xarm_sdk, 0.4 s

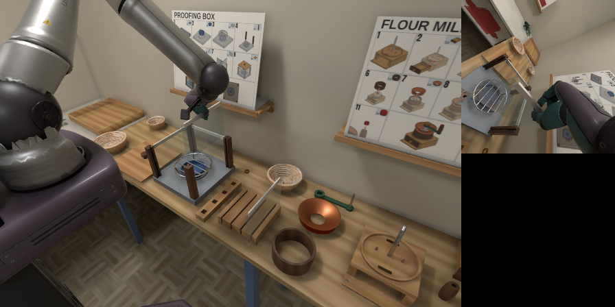R 513 43 321, 45 11 -89, 5 99 15, 0, tips 15 39 123, 17 54 124, 6 46 63, -10 43 56, -22 41 51. Base. Camera -16 -493 702, 63 51 -59, 59 -80 -6
arm.set_servo_cartesian([512.5, 43.0, 320.6, 170.3, 25.8, 172.9])
arm.set_gripper_position(0)
arm.move_thumb(15.4, 39.3, 123.3)
arm.move_index(16.5, 53.8, 124.0)
arm.move_middle(6.5, 45.6, 62.6)
arm.move_ring(-10.2, 42.7, 56.1)
arm.move_little(-21.8, 41.4, 51.1)
base.move(0.0, 0.0, 0.0)

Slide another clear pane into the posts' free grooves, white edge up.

arm.set_servo_cartesian([513.3, 35.5, 319.9, 170.4, 25.8, 172.4])
arm.move_thumb(16.3, 47.1, 120.7)
arm.move_index(17.5, 47.1, 121.7)
arm.move_middle(6.4, 45.6, 62.4)
arm.move_ring(-10.6, 42.3, 56.5)
arm.move_little(-21.4, 41.4, 51.2)
base.move(0.0, -0.1, 0.0)
